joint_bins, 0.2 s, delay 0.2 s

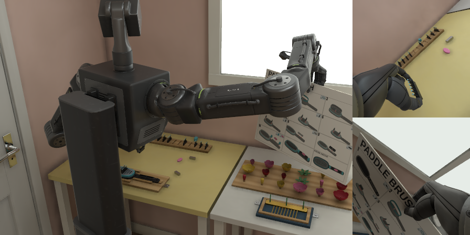R joints 121 71 -106 92 86 -68 23, 558 -402 1282, 0 0 -100, 100 0 0, 0, tips 12 30 104, 16 42 105, 4 41 103, -11 38 102, -23 41 92. L joints -26 34 -4 122 3 -62 45, 362 312 887, 1 0 -100, -95 -33 -1, 27, tips 13 -13 104, 13 -66 105, 5 -38 53, -8 -36 47, -18 -35 43. Torso joints 871. Base. Camera -708 -958 1758, 66 64 -40, 68 -73 -4

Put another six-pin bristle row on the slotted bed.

128 128 128 128 128 128 128 0 128 128 128 128 128 128 128 128 128 128 128 128 128 128 128 95 119 134 136 111 148 134 37 128 128 128 128 128 128 128 128 128 128 128 128 128 128 128 128 128 128 128
